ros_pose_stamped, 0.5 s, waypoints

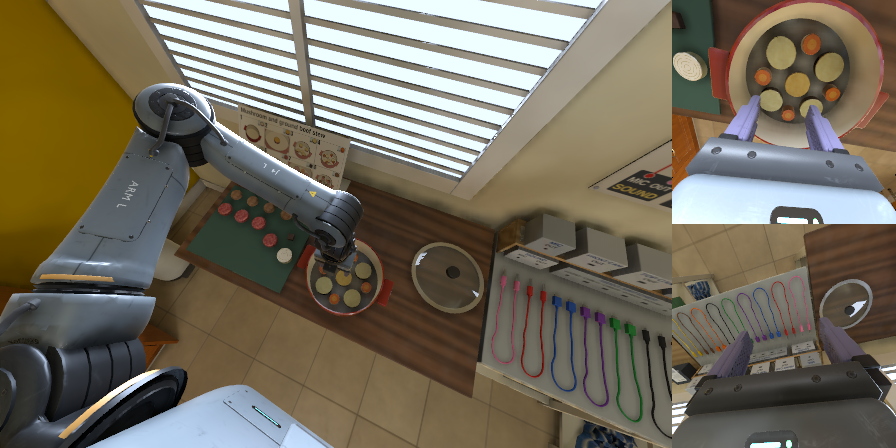R 413 -491 1196, 0 0 -100, 0 100 0, 94. L 367 115 920, 0 0 -100, 13 -99 0, 64. Base. Head 29 64. Camera 214 30 1558, 38 21 -90, 48 -88 0
right_pose: {position: {x: 0.4128, y: -0.4906, z: 1.1959}, orientation: {x: 0.000, y: 1.000, z: 0.001, w: 0.001}}
right_gripper: {position: 0.0940}
left_pose: {position: {x: 0.3666, y: 0.1148, z: 0.9203}, orientation: {x: -0.998, y: -0.064, z: 0.000, w: 0.000}}
left_gripper: {position: 0.0638}
base: {forward: 0.0000, left: 0.0000, turn_left: 0.000}
head: {pan: 0.499, tilt: 1.117}

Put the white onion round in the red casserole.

right_pose: {position: {x: 0.4128, y: -0.4905, z: 1.1959}, orientation: {x: 0.000, y: 1.000, z: 0.000, w: 0.000}}
left_pose: {position: {x: 0.3486, y: 0.2629, z: 0.9121}, orientation: {x: -0.992, y: -0.126, z: 0.000, w: 0.001}}
base: {forward: -0.0001, left: -0.0002, turn_left: 0.000}
